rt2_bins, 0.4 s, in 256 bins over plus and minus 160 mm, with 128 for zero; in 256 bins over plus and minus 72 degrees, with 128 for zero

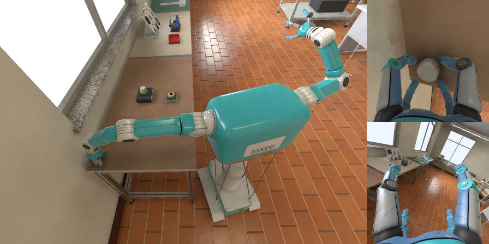R 438 -443 499, 100 0 -7, -3 -92 -39, 126, tips 0 -73 123, 72 0 123, 0 72 123, -72 0 123. L 170 890 25, 6 30 -95, 54 -81 -22, 63, tips 0 39 123, 38 0 123, 0 -38 123, -38 0 123. Base. Camera -437 425 957, 62 -11 -78, -25 -97 -6

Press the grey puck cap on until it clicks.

0 128 128 128 128 128 128 0 128 128 128 128 128 128 128 128 128 128 128 128 129 128 126 128 127 128 129 128 127 128 127 128 128 128 128 128 129 128 129 128 128 128
